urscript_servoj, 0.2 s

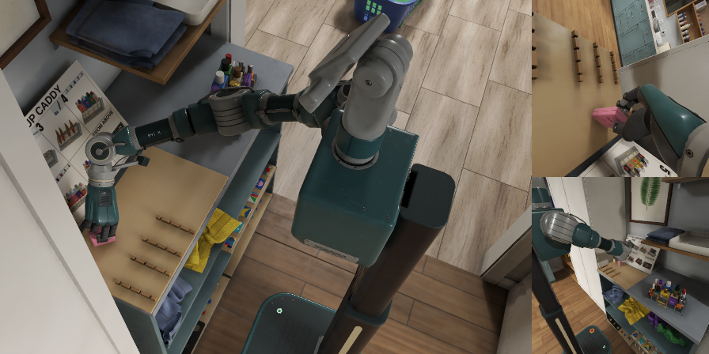R joints 56 7 -68 46 -81 67 63, 583 107 66, 27 28 -92, -67 74 2, 15, tips 15 32 124, 24 62 125, 6 62 125, -10 43 56, -22 42 51. Torso joints 867. Base. Camera 42 571 1321, 15 -52 -84, -93 -36 6
servoj([0.9849, 0.1183, -1.1879, 0.8103, -1.4213, 1.1734, 1.1031])
rq_move(215)
set_thumb([0.015, 0.032, 0.124])
set_index([0.024, 0.062, 0.125])
set_middle([0.006, 0.062, 0.125])
set_ring([-0.010, 0.043, 0.056])
set_little([-0.022, 0.042, 0.051])
set_torso([0.867])
set_base([0.000, 0.000, 0.0000])

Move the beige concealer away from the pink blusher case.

servoj([0.9863, 0.1200, -1.1876, 0.8121, -1.4209, 1.1749, 1.1047])
rq_move(219)
set_thumb([0.016, 0.031, 0.124])
set_little([-0.021, 0.042, 0.051])
set_base([0.000, 0.000, 0.0004])
